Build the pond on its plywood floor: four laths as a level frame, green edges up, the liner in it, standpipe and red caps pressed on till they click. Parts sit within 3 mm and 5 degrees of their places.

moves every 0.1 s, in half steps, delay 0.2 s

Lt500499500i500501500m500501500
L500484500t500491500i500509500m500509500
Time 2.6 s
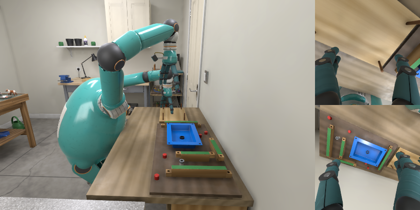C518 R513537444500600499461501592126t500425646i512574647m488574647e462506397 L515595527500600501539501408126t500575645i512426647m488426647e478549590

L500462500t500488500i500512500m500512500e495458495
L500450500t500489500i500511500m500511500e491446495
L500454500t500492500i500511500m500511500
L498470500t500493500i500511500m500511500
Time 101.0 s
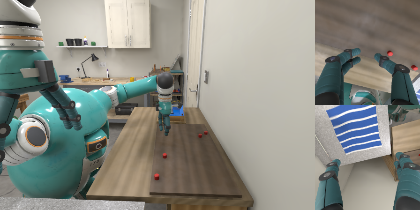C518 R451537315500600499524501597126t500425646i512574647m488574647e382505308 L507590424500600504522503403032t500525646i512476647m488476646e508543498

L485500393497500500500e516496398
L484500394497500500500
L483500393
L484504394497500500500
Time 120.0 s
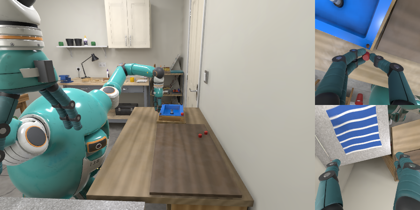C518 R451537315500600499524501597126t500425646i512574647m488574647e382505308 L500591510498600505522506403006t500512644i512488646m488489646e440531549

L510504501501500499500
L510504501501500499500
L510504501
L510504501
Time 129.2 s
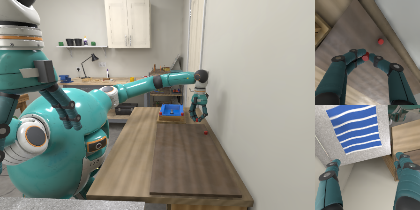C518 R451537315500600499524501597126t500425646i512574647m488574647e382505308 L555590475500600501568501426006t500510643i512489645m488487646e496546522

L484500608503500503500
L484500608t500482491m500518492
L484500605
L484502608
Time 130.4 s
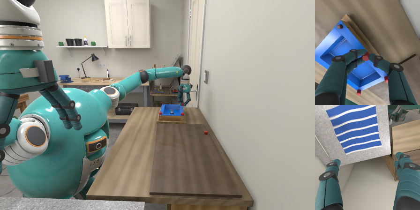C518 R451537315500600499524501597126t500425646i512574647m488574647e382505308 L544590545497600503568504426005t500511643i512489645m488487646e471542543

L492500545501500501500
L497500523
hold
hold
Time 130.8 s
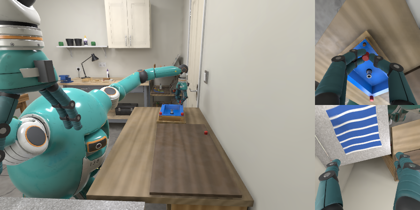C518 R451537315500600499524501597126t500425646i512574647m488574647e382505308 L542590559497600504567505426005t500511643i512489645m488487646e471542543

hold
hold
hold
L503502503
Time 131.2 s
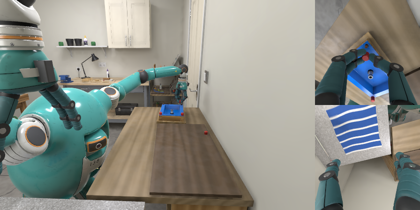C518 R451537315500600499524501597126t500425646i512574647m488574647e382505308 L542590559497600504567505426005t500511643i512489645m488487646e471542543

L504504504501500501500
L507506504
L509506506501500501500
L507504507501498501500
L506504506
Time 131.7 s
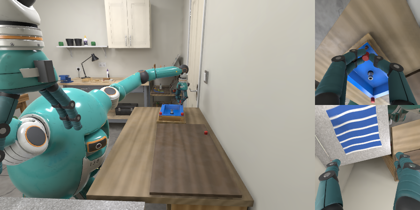C518 R451537315500600499524501597126t500425646i512574647m488574647e382505308 L544591560496600505567506426005t500511643i512489645m488487646e473543542

L506504506501500501500
L506506506
L504508504501500501500t500482492i500514495m500519491
L503508503
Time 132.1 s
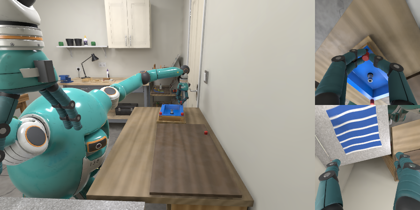C518 R451537315500600499524501597126t500425646i512574647m488574647e382505308 L545592561495600506568508427005t500511643i512489645m488487646e476545541

L501510501
L501510501
L500510500t500483492i500512495m500517493
L500512500t500484492i500511495m500516493
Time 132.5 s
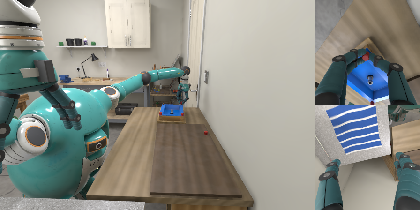C518 R451537315500600499524501597126t500425646i512574647m488574647e382505308 L545594562495600506568508427005t500511644i512489646m488487645e476545541

L500508500t500485492
Lt500486493i500510495m500515493
Li500510496m500515494
hold
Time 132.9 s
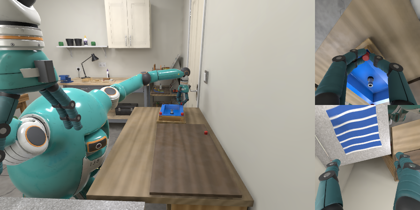C518 R451537315500600499524501597126t500425646i512574647m488574647e382505308 L545596562494600506568508427006t500511644i512489646m488487645e476545541

Lt500489495i500508497m500511495
Lt500496499i500503499m500504499
Lt500501500i500499500m500499500
Lt500502500i500498500m500498500
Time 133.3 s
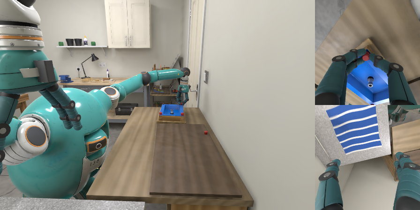C518 R451537315500600499524501597126t500425646i512574647m488574647e382505308 L545596562494600506568508427006t500511644i512489646m488487646e476545541

Lt500503500i500497500m500497500
Lt500504500i500496500m500496500
Lt500507500i500494500m500494500
Li500494500
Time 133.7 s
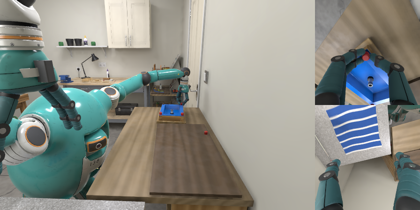C518 R451537315500600499524501597126t500425646i512574647m488574647e382505308 L545596562495600506568508427012t500514645i512486646m488484646e476545541

Li500496500m500498500
Lt500502501
L500496500
L500482500m500501501
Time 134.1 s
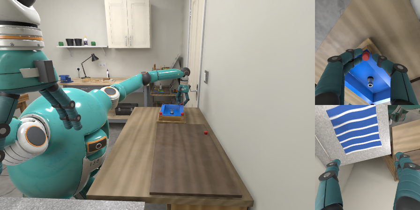C518 R451537315500600499524501597126t500425646i512574647m488574647e382505308 L545596562495600506568508427023t500520645i512480646m488479646e476545541

L499468501
L487470513496500496500
L477484526491500492500
L477502526493500493500
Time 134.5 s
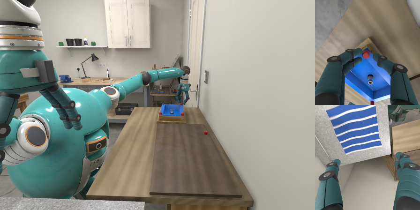C518 R451537315500600499524501597126t500425646i512574647m488574647e382505308 L545591562495600506568508427024t500521646i512480646m488480647e475544541

L483514517494500497500
L493520507496500499500
L497520503
L499520501
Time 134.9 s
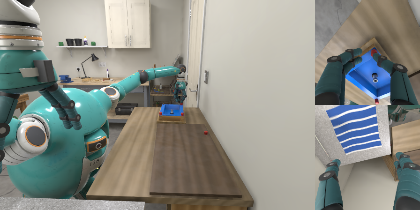C518 R451537315500600499524501597126t500425646i512574647m488574647e382505308 L541592566499600500568501427024t500521646i512480646m488480647e470543544

L497518503
hold
Lt500501501
L499516501t500505501i500496501m500496500
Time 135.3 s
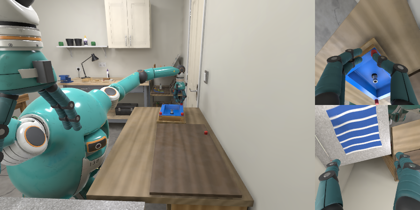C518 R451537315500600500524501597126t500425646i512574647m488574647e382505308 L541592566501600499568499427023t500521645i512480646m488480647e470543544

L499506501t500506501
L499494499t500507501
L503484486503494503500
L508478472501486501500t500502501
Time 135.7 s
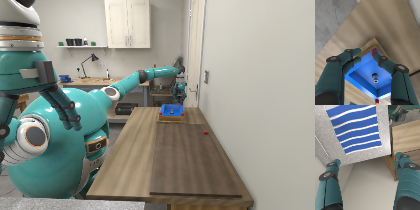C518 R451537315500600499524501597126t500425646i512574647m488574647e382505308 L541592566500600499568500427031t500525645i512477647m488477647e470543544

L513484453500476500500t500499500
L517492438500466500500t500498500
L518498431500464500500
L519498429500464500500e510496493
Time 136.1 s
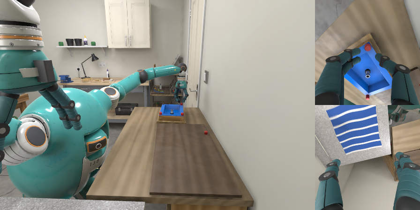C518 R451537315500600499524501597126t500425646i512574647m488574647e382505308 L544588555500600500582500442033t500526646i512476647m488476647e471542543

L519500429499462501500e516498490
L519500429499462501500e517500489
L519500432500464500500
L519500432500464500500
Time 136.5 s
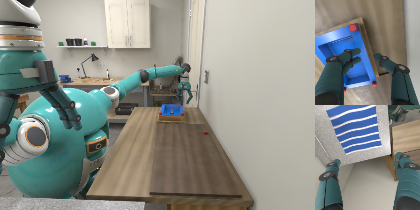C518 R451537315500600499524501597126t500425646i512574647m488574647e382505308 L548588540500600500594501467032t500526646i512476647m488476647e474542541

L518500431500464500500
L518500431500462500500
L518500431499462501500
L519500429497464500500
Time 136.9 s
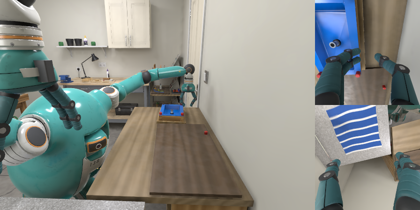C518 R451537315500600499524501597126t500425646i512574647m488574647e382505308 L552588525500600501600500494032t500526646i512476647m488476647e479543538

L521502431499464499500
L519502432500462500500
L518500431500462500500
L519500429500464500500
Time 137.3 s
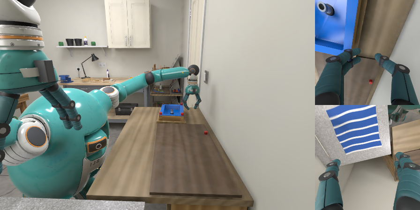C518 R451537315500600499524501597126t500425646i512574647m488574647e382505308 L555588512500600500598500517032t500526646i512476647m488476647e485544533

L518500431500464500500
L518500431499464501500
L519500429499464501500
L521500431500464500500
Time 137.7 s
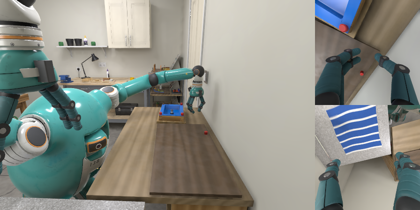C518 R451537315500600499524501597126t500425646i512574647m488574647e382505308 L559588496500600500590500543032t500526646i512476647m488476647e493545526

L519500432500462500500
L518502431500462500500
L518504431500464500500
L519508432500464500500
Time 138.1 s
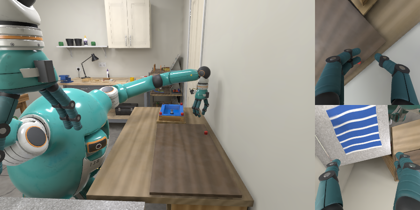C518 R451537315500600499524501597126t500425646i512574647m488574647e382505308 L564589479499600500572500569032t500526646i512476647m488476647e500546517

L518520436499466499500e527502456
L515532442499470499500
L510538465500482500500
L503534489500494500500
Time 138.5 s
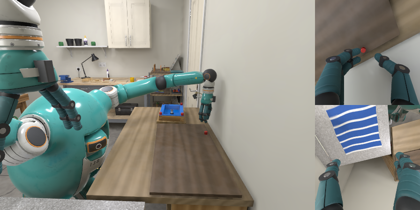C518 R451537315500600499524501597126t500425646i512574647m488574647e382505308 L567593466500600500555500584032t500526646i512476647m488476647e506547507

L500522500
hold
hold
hold
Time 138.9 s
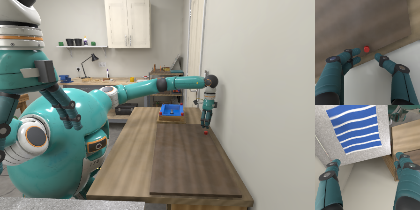C518 R451537315500600499524501597126t500425646i512574647m488574647e382505308 L567597466500600500554500584032t500526646i512476647m488476647e506549507

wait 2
L500516500
L500530500
L500540500
L500538500
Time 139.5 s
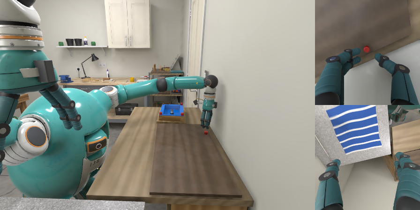C518 R451537315500600499524501597126t500425646i512574647m488574647e382505308 L567600466500600500554500584032t500526646i512476647m488476647e506551507

L500534500
L500526500
L500514500
hold
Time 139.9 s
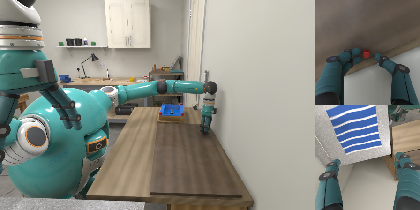C518 R451537315500600499524501597126t500425646i512574647m488574647e382505308 L567607466500600500554500584032t500526646i512476647m488476647e506554508

Lt500495500i500505500m500505500
Lt500487500i500513500m500513500
hold
Lt500490497i500508498m500508498
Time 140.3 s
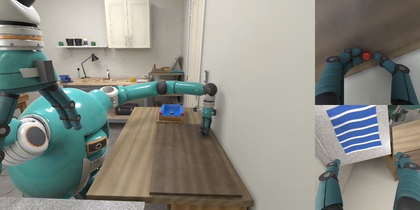C518 R451537315500600499524501597126t500425646i512574647m488574647e382505308 L567608466500600500554500584029t500524646i512478647m488478647e506554508

Lt500482492i500515494m500514494
Lt500479490i500516493m500516493
Lt500481491
Li500516493
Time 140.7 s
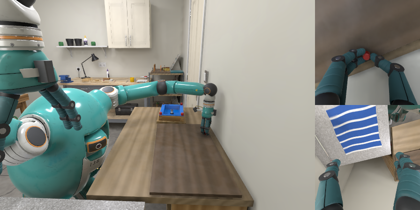C518 R451537315500600499524501597126t500425646i512574647m488574647e382505308 L567608466500600500554500584006t500512644i512488646m488489646e506554508

hold
Lt500484492i500515494m500513495
Lm500512495
L500496500
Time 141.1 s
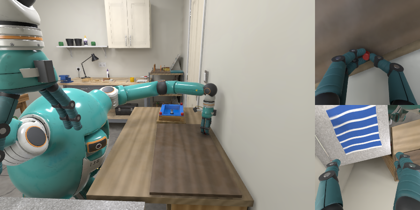C518 R451537315500600499524501597126t500425646i512574647m488574647e382505308 L567608466500600500554500584006t500512644i512488646m488490646e506554508

L500476500t500485493i500514494
L497452503
L487432521m500511495
L476426544t500486494i500514495
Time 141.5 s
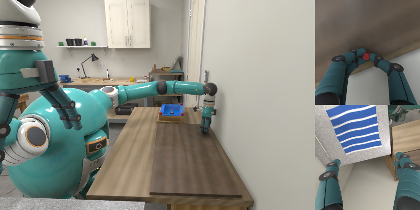C518 R451537315500600499524501597126t500425646i512574647m488574647e382505308 L567603466500600500554500584006t500512644i512488646m488490646e506552508

L464442568
L454466584499500501500
L451486592
L450494594499500501500t500486494i500512495m500509496
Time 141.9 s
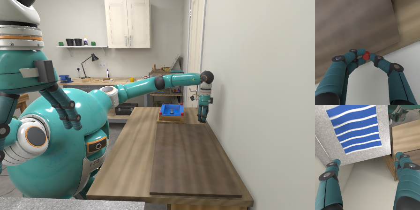C518 R451537315500600499524501597126t500425646i512574647m488574647e382505308 L561591477500600500554500584006t500512645i512488646m488490646e498546519

L450500594t500487494
L450500594499500501500t500488495m500508497
L450500594i500511495
L448500595499500501500
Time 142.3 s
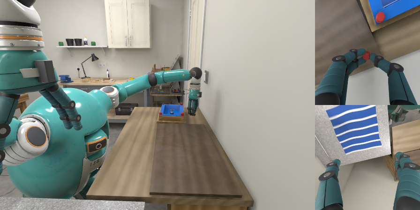C518 R451537315500600500524501597126t500425646i512574647m488574647e382505308 L549590499499600499554501584006t500512645i512488646m488490646e484544534

L450500594
L451500592500500503500
L450502594
L450502594499500501500
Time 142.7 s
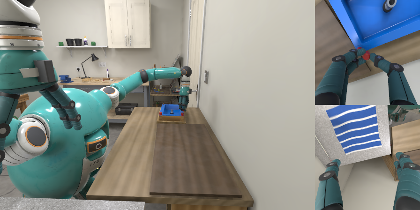C518 R451537315500600500524501597126t500425646i512574647m488574647e382505308 L540590518499600498554502584006t500512645i512488646m488490646e468540544

L450500594499500501500
L450500594
L450500594e445486510
L451500592499500501500
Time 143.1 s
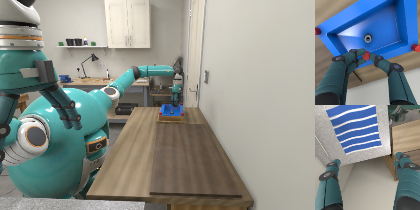C518 R451537315500600499524501597126t500425646i512574647m488574647e382505308 L527590541498600497554504584006t500512645i512488646m488490646e454535548

L452500588
L457502581
L468500561
L478500540
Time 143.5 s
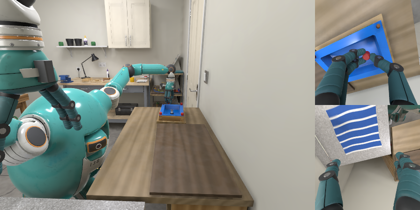C518 R451537315500600499524501597126t500425646i512574647m488574647e382505308 L517591559497600496554505584006t500512645i512488646m488490646e445532549

L490500518
L497500506
hold
hold
